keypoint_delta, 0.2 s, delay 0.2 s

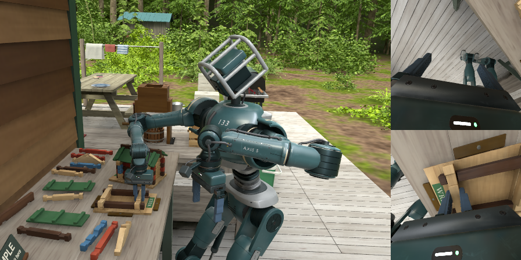R -209 680 1258, 0 100 0, -100 0 3, 18. L 49 484 853, 0 100 0, -47 0 88, 110. Base. Camera 722, 1 29 96, 100 -4 0

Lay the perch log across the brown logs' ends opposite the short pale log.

R500502500519500501481500502 L500500500 B500500500
